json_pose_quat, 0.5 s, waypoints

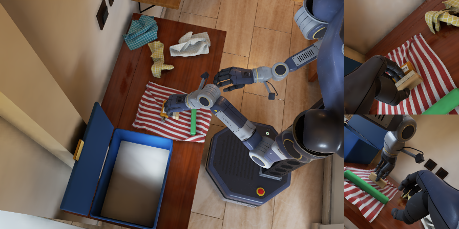R 310 -75 99, 61 19 -77, 73 23 64, 44, tips 15 18 124, 21 76 125, 4 76 125, -13 77 122, -28 79 109. L 474 34 45, 0 0 -100, -100 0 0, 21, tips 16 -30 124, 21 -67 125, 4 -65 125, -13 -64 122, -28 -64 110. Base. Camera 402 538 1233, 7 -37 -93, -97 -23 2
{"right": {"position": [0.310, -0.075, 0.099], "rotation": [0.202, 0.554, 0.759, 0.275], "gripper": 0.044, "thumb": [0.015, 0.018, 0.124], "index": [0.021, 0.076, 0.125], "middle": [0.004, 0.076, 0.125], "ring": [-0.013, 0.077, 0.122], "little": [-0.028, 0.079, 0.109]}, "left": {"position": [0.474, 0.034, 0.045], "rotation": [0.000, 0.709, -0.706, 0.000], "gripper": 0.021, "thumb": [0.016, -0.030, 0.124], "index": [0.021, -0.067, 0.125], "middle": [0.004, -0.065, 0.125], "ring": [-0.013, -0.064, 0.122], "little": [-0.028, -0.064, 0.110]}, "base": [0.000, 0.000, 0.000]}

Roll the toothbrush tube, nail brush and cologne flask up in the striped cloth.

{"right": {"thumb": [0.015, 0.017, 0.124], "little": [-0.027, 0.079, 0.109]}, "left": {"position": [0.474, 0.035, 0.035], "gripper": 0.007, "thumb": [0.015, -0.045, 0.119], "index": [0.021, -0.058, 0.123], "middle": [0.004, -0.061, 0.124], "ring": [-0.013, -0.062, 0.121]}}
